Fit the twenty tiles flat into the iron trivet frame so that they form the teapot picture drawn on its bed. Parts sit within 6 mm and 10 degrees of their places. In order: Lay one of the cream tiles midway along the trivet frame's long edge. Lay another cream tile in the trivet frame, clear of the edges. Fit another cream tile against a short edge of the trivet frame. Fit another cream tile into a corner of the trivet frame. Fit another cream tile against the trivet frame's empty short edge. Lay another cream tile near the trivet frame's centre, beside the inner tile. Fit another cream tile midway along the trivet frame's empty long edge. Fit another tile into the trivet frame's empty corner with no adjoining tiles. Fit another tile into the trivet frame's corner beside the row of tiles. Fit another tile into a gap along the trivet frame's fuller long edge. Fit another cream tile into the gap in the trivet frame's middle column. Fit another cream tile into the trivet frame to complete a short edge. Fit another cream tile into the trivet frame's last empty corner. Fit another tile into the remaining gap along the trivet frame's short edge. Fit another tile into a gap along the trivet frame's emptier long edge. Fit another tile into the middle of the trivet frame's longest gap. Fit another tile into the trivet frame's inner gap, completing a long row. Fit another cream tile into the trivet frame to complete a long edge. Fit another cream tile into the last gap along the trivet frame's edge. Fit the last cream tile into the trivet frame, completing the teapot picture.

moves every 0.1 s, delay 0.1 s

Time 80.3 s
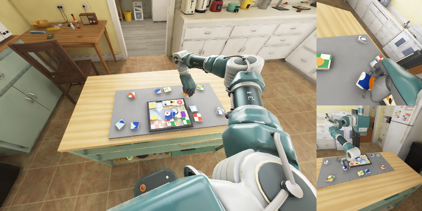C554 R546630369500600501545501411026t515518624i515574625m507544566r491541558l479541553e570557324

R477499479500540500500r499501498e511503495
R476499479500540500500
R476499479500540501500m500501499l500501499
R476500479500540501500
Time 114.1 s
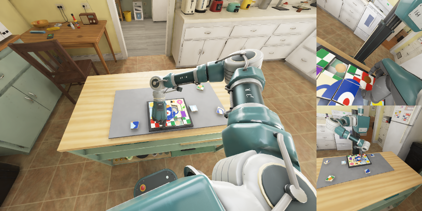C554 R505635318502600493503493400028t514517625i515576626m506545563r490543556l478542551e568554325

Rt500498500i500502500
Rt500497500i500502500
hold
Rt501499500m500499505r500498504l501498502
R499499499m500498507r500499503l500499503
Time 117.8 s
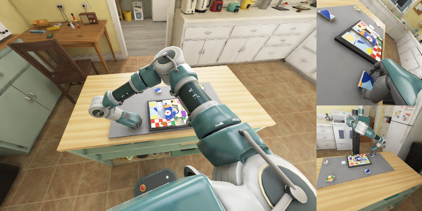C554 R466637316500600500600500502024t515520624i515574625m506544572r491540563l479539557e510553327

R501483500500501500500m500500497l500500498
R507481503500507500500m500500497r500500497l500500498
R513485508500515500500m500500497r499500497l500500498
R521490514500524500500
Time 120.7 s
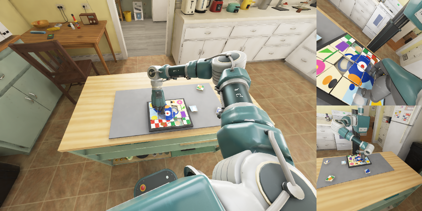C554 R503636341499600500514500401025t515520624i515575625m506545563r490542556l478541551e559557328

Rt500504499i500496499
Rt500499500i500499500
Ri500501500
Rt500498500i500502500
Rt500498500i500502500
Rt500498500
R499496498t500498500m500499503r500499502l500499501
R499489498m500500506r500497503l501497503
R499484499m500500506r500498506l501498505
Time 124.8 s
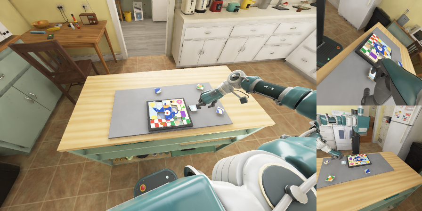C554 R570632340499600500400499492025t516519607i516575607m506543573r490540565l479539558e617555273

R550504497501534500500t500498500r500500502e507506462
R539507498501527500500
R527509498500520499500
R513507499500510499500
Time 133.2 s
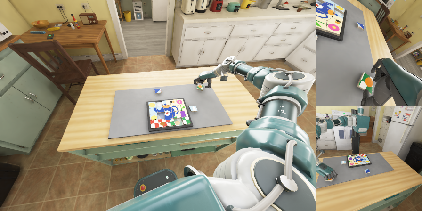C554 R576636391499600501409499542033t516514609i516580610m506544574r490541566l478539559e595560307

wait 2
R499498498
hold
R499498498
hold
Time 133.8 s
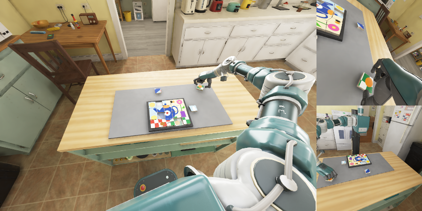C554 R576636391499600501409499542033t516514609i516580610m506544574r490541566l478539559e595560307

hold
R499503499
R499508499500499500500
R499510499
R499509498t500503498i500497498
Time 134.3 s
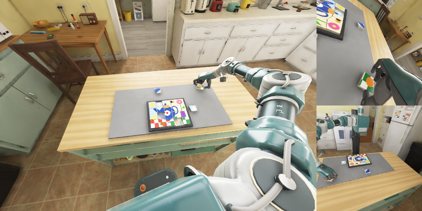C554 R576638391499600501409499542033t516514609i516580610m506544574r490541566l478539559e595561307

R499505498t501509498i501492498
Rt500502500i500499500
Rt500504499i500497499m500500498r500500498l501500499
Rt500500499i500498499m500500501r500500501l501500501
Rt500503498i501495498m500500499r500500499l500500499
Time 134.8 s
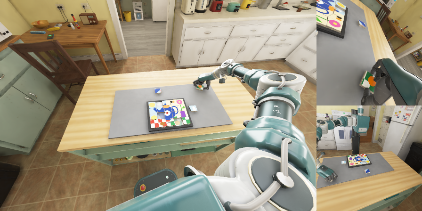C554 R576640391499600501409499542025t516519607i516575608m506544573r490541565l479539559e594562308

Ri501495499m500500497r500500497l500500498
Rt501504499r500500497
R499497498t501505499i501495499m500500497r500500497l501501497
R499490498m500500497r500500497
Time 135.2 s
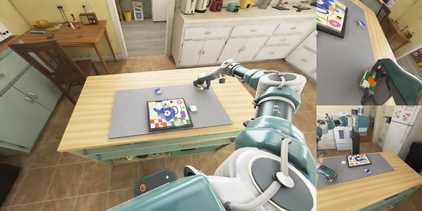C554 R576640391499600501409499542025t516519607i517574608m506544570r490540563l479539557e594562308

R498482497500499499500t500505499m500500497l501501498
R494480489500493500500m500500497r500500497l500500498
R487483480500484500500
R480489469501475500500m500500497r500501497l500500498
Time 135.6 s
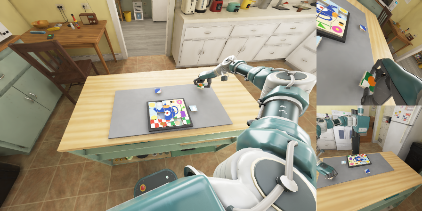C554 R574634389500600501407499536024t517519607i517574608m506544567r490541559l479540554e596559306

R474493462501468500500
R471497456501464500500
R469499454501461499500m500501498r499501499l500501499
R469499453501460499500
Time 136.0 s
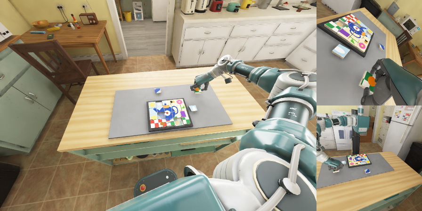C554 R564632374500600503400500491024t517519607i517574608m506544564r490541557l479540552e599557303

R469499453501460499500
R468499453501461499500r500501499l500501499e499495502
R468499453501461499500
R468499453501461499500
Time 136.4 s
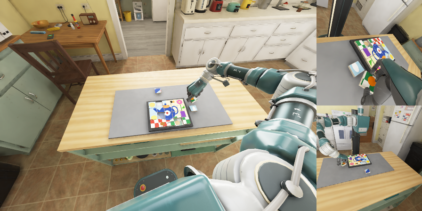C554 R552632355499600506420503440025t517519607i517574608m506545563r490542556l478542551e601556301

R469500453500460498500
R468499453501460498500
R468499453501461498500
R470500456501464498500
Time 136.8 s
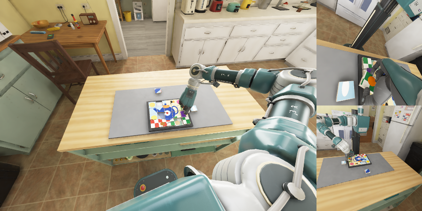C554 R539632336499600507465506407025t517519607i517574608m506545563r490543556l478542551e599555304

R474501460501467498500e483497517
R479501468500474498500
R485501477500481499500
R492501488500490499500
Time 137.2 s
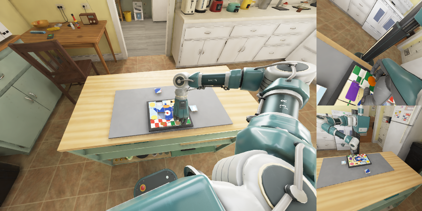C554 R530632322499600508507508401025t517519607i517574608m506545563r490543556l478542551e593554310

R497500495
hold
hold
R499500499500501499500
R499502499500501497500
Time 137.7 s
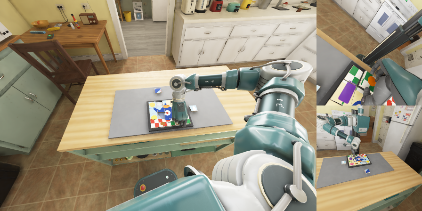C554 R529633320499600508513508401025t517519607i517574608m506545563r490543556l478542551e591554312

R499504499500500496500
R499505499
R499506498
R500506498
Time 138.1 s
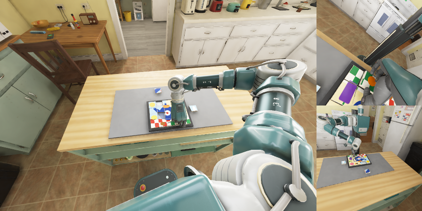C554 R529634320502600508513508401025t517519607i517574608m506545563r490543556l478542551e589555313

R500505499
R499505499
R499504499
hold
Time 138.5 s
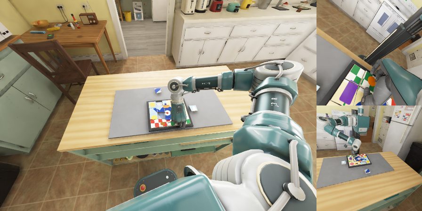C554 R529637320502600508513508401025t517519607i517574608m506545563r490543556l478542551e588556314

R500500499
hold
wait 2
Rt500504499i500496499
Rt500501500i500498500
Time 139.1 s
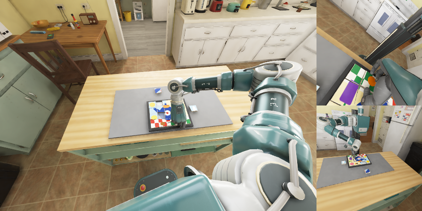C554 R529637320502600508513508401025t517519607i517574608m506545563r490543556l478542551e588556314

Rt500499500i500501500
Rt499499500
Rt499498501i500503500
Rt500498500i500504500m500499504r500500503l501498502
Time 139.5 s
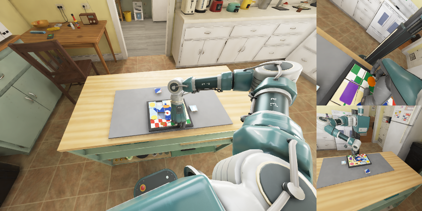C554 R529637320502600508513508401026t516518607i517574608m506545563r490543556l478542551e588556314

Ri499503500m500500506r500499504l500499503
Rm500500506r500498507l501498506
Rm500500506l500499504
R499496499m500499505r500500503
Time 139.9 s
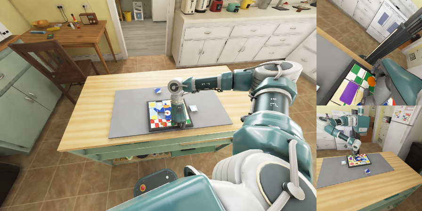C554 R529637320502600508513508401029t516517607i516578608m506545569r490541562l478540555e588556314

R500492500t499498501i500502501m500499504r500500502l500500502
R508489507499500500500r500500502
R519487516m500500501
R530490527498500501500r500500502l500500501
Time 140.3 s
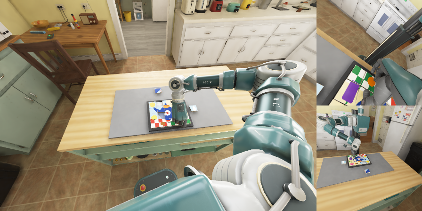C554 R531634322502600507513507401031t516515608i516579609m506543574r490541565l478540558e590555313

R538494535497500502500r500499501
R542499539496500501500
R541501537497500501500
R533503530498500500500l501499501
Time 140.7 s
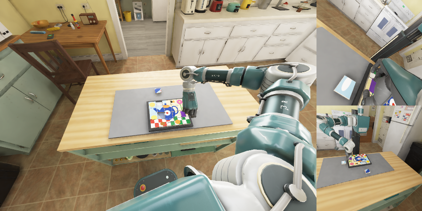C554 R546633336500600503513503401032t515515608i516579609m506544574r490540566l478540559e593554309

R524503521499500500500e496500504
R512502511499500500500
hold
R500500499
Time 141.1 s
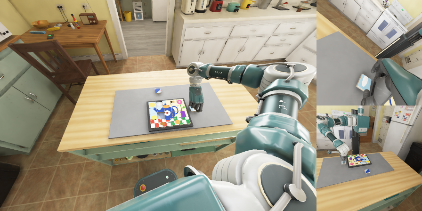C554 R555634344499600500512500401032t515515608i516579609m506544574r490540566l479539560e593555310

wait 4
R499500499
hold
hold
hold
R500506499
R499513499
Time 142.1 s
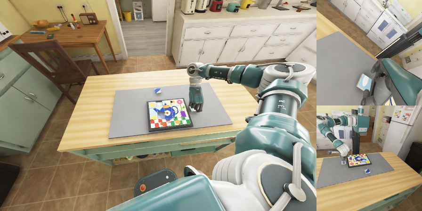C554 R555634344499600500512500401032t515515608i516579609m506544574r490540566l479539560e593555310

R499516499
R499513499t500503499i500497499
R500507498t501508499i501491499
R500502499t501505500i500499500
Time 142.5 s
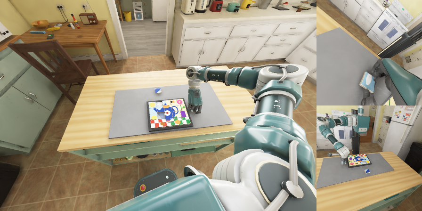C554 R555640344499600500512500401031t515515608i516579609m506544574r490540566l479539560e591557311

Rt500503499i500498499m500500499r500501499l500500499
Rt501502499i501496499m500500501r500501500l500501500
Rl500501500
Rt500502500i500498500m500500501r500500501l500500501
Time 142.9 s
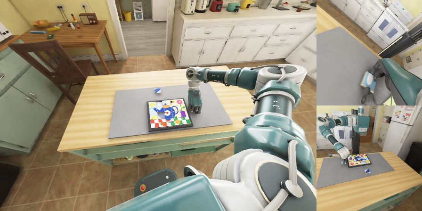C554 R555640345499600500512500401023t516521607i516574608m506544574r490540565l479539559e591557311

Rt500500499m500500499l500499500
Rt499503499i500497499m500500497r500500497l500500498
Rt500502499l501500497
R499498499t500504499i501495499m500500497
R499491499t501505499i501494499m500500497r500500497l501501497
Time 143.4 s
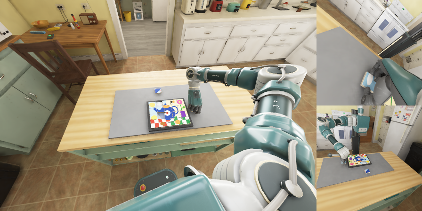C554 R555640345499600500512500401022t516521606i517573608m506544572r490541563l479539557e591557311

R498483499501499500500m500500497
R490480500501492500500m500500497r500500497l500500498
R480484501500484500500m500500497r500500497l500500498
R468490503500475499500
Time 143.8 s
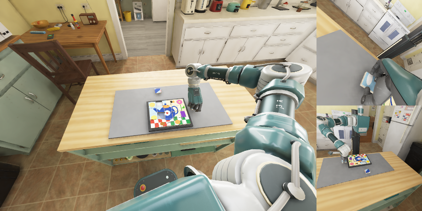C554 R552635345499600501519501402022t517520607i517572608m506544568r490540560l479540555e591556311

R460495505500468499500m500500497r500501497l500501498e467496524
R454497505500463500500e460495526
R452499505500461500500i501495498m500500497l500501498
R452499505500461500500m500501498r499501498
